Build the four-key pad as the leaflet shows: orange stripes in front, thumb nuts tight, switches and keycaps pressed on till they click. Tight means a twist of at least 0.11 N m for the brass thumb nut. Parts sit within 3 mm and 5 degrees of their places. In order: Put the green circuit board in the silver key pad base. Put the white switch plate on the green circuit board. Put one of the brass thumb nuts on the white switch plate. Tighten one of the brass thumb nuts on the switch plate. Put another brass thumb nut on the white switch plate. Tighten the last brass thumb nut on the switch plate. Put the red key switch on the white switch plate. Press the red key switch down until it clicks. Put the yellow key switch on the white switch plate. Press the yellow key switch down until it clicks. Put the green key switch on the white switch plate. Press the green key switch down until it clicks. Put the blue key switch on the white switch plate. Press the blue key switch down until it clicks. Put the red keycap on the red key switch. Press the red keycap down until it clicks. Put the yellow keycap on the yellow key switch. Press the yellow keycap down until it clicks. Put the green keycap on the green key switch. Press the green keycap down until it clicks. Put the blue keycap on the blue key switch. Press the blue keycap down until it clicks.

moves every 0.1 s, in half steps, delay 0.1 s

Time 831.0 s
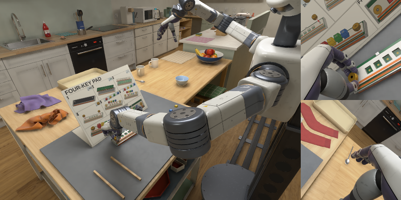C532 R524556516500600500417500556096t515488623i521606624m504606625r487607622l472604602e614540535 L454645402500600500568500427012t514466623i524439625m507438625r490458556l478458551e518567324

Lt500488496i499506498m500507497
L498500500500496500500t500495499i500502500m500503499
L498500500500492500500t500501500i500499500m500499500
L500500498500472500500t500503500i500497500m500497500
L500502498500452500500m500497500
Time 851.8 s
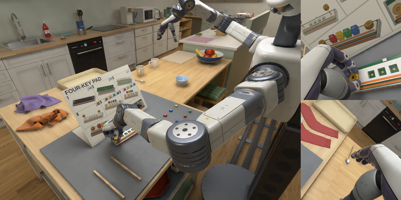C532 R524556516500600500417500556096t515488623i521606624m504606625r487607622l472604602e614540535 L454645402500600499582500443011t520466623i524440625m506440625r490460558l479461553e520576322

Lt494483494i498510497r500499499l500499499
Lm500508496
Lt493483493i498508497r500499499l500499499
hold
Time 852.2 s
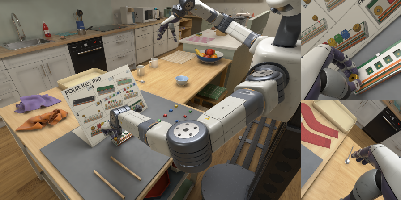C532 R524556516500600500417500556096t515488623i521606624m504606625r487607622l472604602e614540535 L454645402500600500568500427010t520466623i523441625m506440625r490458556l478458551e520576322

Lt495490496i499505498m500505498
L498500498500498500500t499498500i500501500m500501500
L498500498500494500500t500502500i501499500m500498500r500500501l500500501
L500500498500490500500t500504500i500497500m500496500
L500500498498478500500t499505500i500496500m500495500
L502502500498454500500e502512500
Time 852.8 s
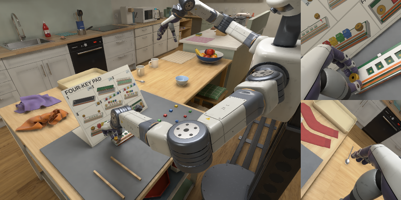C532 R524556516500600500417500556096t515488623i521606624m504606625r487607622l472604602e614540535 L454645402500600500572500431016t520469624i524438625m506437625r490458557l478458551e520576322

L502500504500432500500t500501500i500498500
L500500504500420500500
L498498504500414500500
L500500504500410500500t498501500i500498500r500502503l500500501
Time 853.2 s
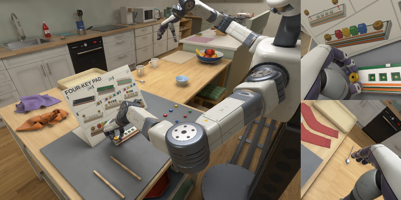C532 R524556516500600500417500556096t515488623i521606624m504606625r487607622l472604602e614540535 L454645402500600500596500472021t520471624i524435625m506434625r490458557l478458552e520579324

L500500504500412502500t496502501r500503504l501502505
L500498502500440502500m500499500r500501506l500501503
L502500500498474500500t497501500l501503504
L502500500r500500503l501502503
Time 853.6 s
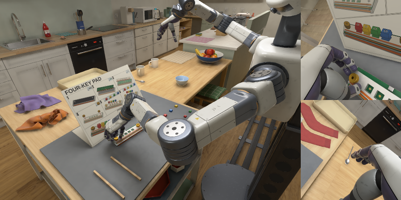C532 R524556516500600500417500556096t515488623i521606624m504606625r487607622l472604602e614540535 L454645402499600500598501522024t516473625i524433625m506434625r490460562l478460555e515583332

Lt499495500i500505500m500505500r500500503l501501504
Lt499496500
Lt499496500i500505500
Lt500498500
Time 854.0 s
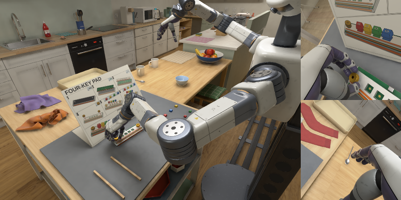C532 R524556516500600500417500556096t515488623i521606624m504606625r487607622l472604602e614540535 L454645402500600500597500523017t515469624i524437626m506437625r490460566l479461559e515584333

Lt501494499i499503499m500503499
Lt502486496i498507498m500507497r500500498l500499498
Lt502478492i498511496m500511495r500500497l501500497
Lt502478491i498512496m500511495
L500500500500504500500t502477491i498513496m500512495r500500497l501500497
L500500500500536500500m499513495r500500497
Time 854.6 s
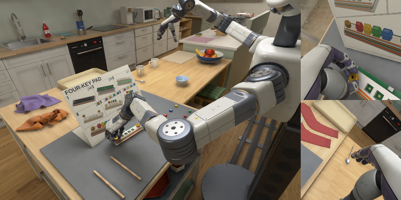C532 R524556516500600500417500556096t515488623i521606624m504606625r487607622l472604602e614540535 L454645402500600500597500522012t515466624i524439625m506439625r490460563l479461557e515584333

L500500498500572500500t502476490i498513495l500500498
L500500498502592500500i498513495r500500497l500500498
L500500498502594498500t499479491i498512495m500510495l500500498
L500500500500586500500t496480492m501509496r500499497l500499498e516474470
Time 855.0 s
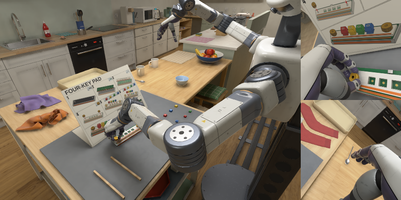C532 R524556516500600500417500556096t515488623i521606624m504606625r487607622l472604602e614540535 L454645402500600500597500474010t520465623i524440625m505441625r490460560l479461554e519581326

L500500502500580500500t493481493m501508496
L500498502502568500500t492480492i497514495m501508496l500499499
L500498502502544500500
Lt491480492i497513496r499499499l500499499
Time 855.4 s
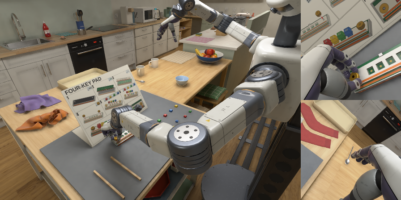C532 R524556516500600500417500556096t515488623i521606624m504606625r487607622l472604602e614540535 L453645401500600500571500430010t520465624i524439625m505442624r490459557l479460552e521577322

Lt494480492m501506497
Lt493482493m501505498l500499499
Lt494483493i498513495r500498499
L504498504500500500500t497491497i499507498m501503499r500499500
L504498504500498500500t501500500i500501500m500500499r500501500
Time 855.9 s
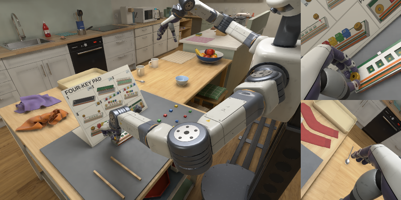C532 R524556516500600500417500556096t515488623i521606624m504606625r487607622l472604602e614540535 L453645401500600500569500427011t517466624i524438626m505442625r490458556l478458551e521577322

L504500504500494500500t501502500i500498500m500497500l500501501
L504500504500488500500t500503500i500496500m499495500r500501500
L504500502498472498500t499505500i499494500m500494501r500500502l501501502
L502500500498448498500t498505500i500496500m501494500r500500504l501502503e502522504
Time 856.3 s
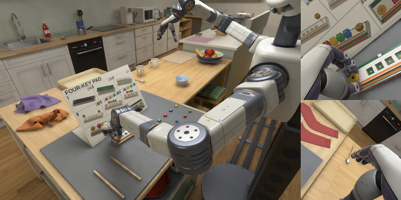C532 R524556516500600500417500556096t515488623i521606624m504606625r487607622l472604602e614540535 L454645402500600500573501432017t518469624i524435626m505438625r490459557l478459552e521577322

L500500500500428500500i500499499r500501503l501501505
L500502498500414502500t498501500m501498500r500501506
L498500502500410502500i500501500l500500502
L498500502498408500500t499500500r500500504l500500502
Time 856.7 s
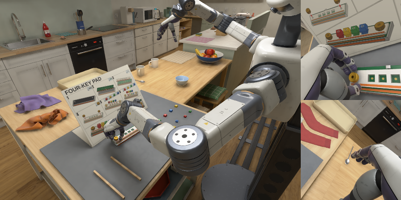C532 R524556516500600500417500556096t515488623i521606624m504606625r487607622l472604602e614540535 L454645402500600501597500477025t516473624i524433625m506433625r490460562l479461556e520582324

L498500502498418500500
L500498500498450502500r500500502l500500502
L500500498498480502500
hold
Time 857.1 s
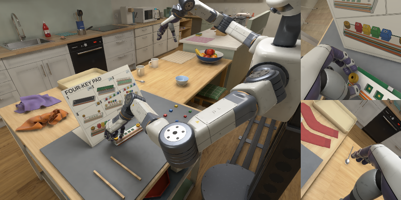C532 R524557516500600500417500556096t515488623i521606624m504606625r487607622l472604602e614540535 L454645402499600501598501522025t515473624i524433626m506433625r490460565l478461558e516587333

L500500500t500496500i500506500m500504500l501500501
hold
Lt500496500i500506499m500504500
Lt500497500i500502499m500505500
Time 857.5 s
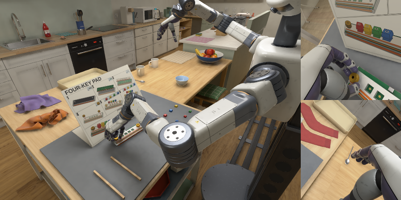C532 R524556516500600500417500556096t515488623i521606624m504606625r487607622l472604602e614540535 L454645402499600500597501523018t515470624i524438626m506436625r490460566l479461559e516587333

Lt500497500
Lt500499500m501500500
Lt501489496i498507498m500504497r500499498l500500499
Lt502479492i498512496m500509495r500500497l500500497
L500500500500512500500t503475490i497515495m499513494
L500500498500548498500t502476490r500500497
L500500498500580498500r500500497l501499498
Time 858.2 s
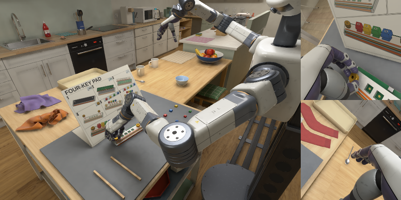C532 R524556516500600500417500556096t515488623i521606624m504606625r487607622l472604602e614540535 L454645402499600500598501520011t516466623i524440625m506439624r490460564l479461557e516587333

L500498498500596500500l501499498
L502500498500596500500t498477490r500500497l501499498e521468456
L502500498502588500500t496477491i498515495l500500498
L502500500502578500500
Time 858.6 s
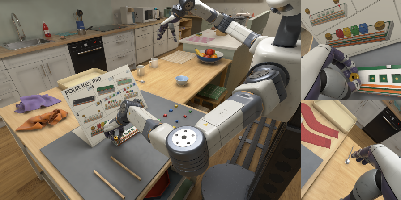C532 R524556516500600500417500556096t515488623i521606624m504606625r487607622l472604602e614540535 L454645402500600499592499460010t521465623i524439626m505441624r490460561l479460555e520582323

L500498502502560500500t492479491i497517493m501508496r500499497l500500498
L502498502502530500500t489481492l500499498
Lt486483493i497517494m501505498
Lt485484493i497516494m501504498r500499499l500499499
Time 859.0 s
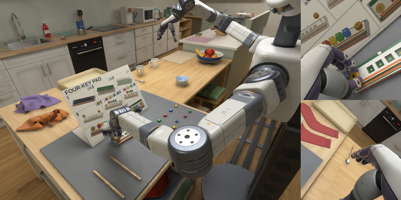C532 R524556516500600500417500556096t515488623i521606624m504606625r487607622l472604602e614540535 L453645401500600500569500428007t525463623i524438626m505443623r490459558l479459552e521580322

Lt484484493l500499499
Lt493489496i497512496m501503498
L504498504500498498500t496496499i499504499m500501499
L504498504500496498500t501501500i500499500m500499500r500501500l500501501
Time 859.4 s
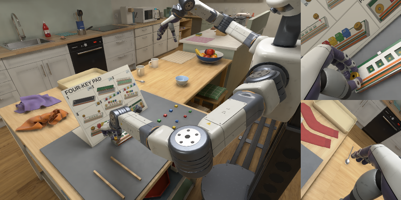C532 R524556516500600500417500556096t515488623i521606624m504606625r487607622l472604602e614540535 L453645401499600500569500427008t524464623i525438626m505443624r490459557l478458551e521580321

L504496504500492500500t500503500i501497500m500497500
L504492504500488500500t500505500i501495500m500495500
L505478505500488500500t494508501i500495500m501492501r500500504l500500502
L509462507500490500500t493508501i499496500m501490501r500501504
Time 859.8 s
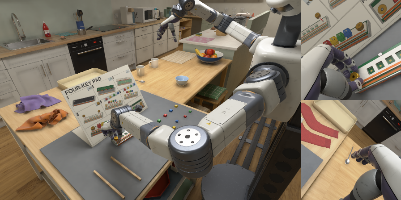C532 R524556516500600500417500556096t515488623i521606624m504606625r487607622l472604602e614540535 L454645402500600500573500431014t525467623i525435626m504439624r491459557l478459552e521580321

L520462518500482500500t493506501m502493501r500500507l501502505
L533472532500472498500t495503501l500501503
L543488543500464498500m501500500l500500503e488500517
L545496547500462500500t498501500r500500502l500500502
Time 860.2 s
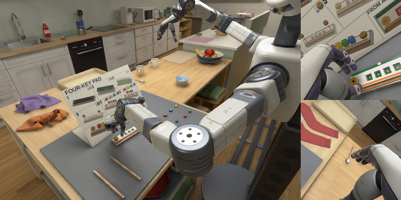C532 R524556516500600500417500556096t515488623i521606624m504606625r487607622l472604602e614540535 L458638405500600500581500441029t518474624i524431626m506431625r491460563l478461556e521579321

L547500548498462500500
L549500546500460500500t499500500l501501502
L547500546500460500500r499500501
L547500546500460500500
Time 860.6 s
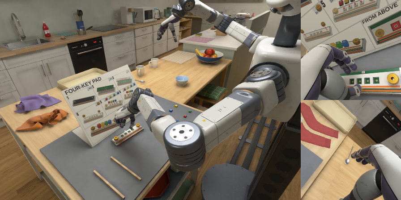C532 R524556516500600500417500556096t515488623i521606624m504606625r487607622l472604602e614540535 L467637415500600500594500465029t516475624i524431626m506431625r491460565l478461558e518581327

L543502543500462500500l500500501
L538502539500468500500
L531508530498476500500
L522512521498484500500
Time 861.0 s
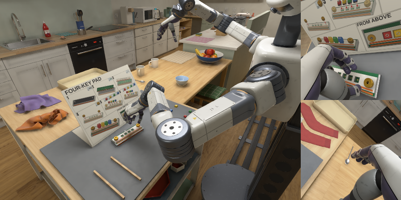C532 R524556516500600500417500556096t515488623i521606624m504606625r487607622l472604602e614540535 L476638423499600501600501491029t515475625i524431626m506431625r490460566l479461560e514586338

L509510509500492500500
hold
hold
hold
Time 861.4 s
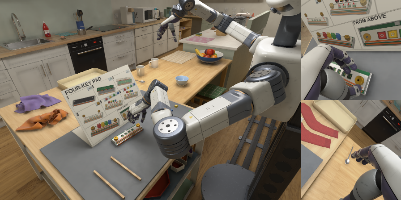C532 R524556516500600500417500556096t515488623i521606624m504606625r487607622l472604602e614540535 L479639426499600500600501499029t515475625i524431626m506431625r490460566l478461560e513589342

hold
L500502500
hold
L500502498
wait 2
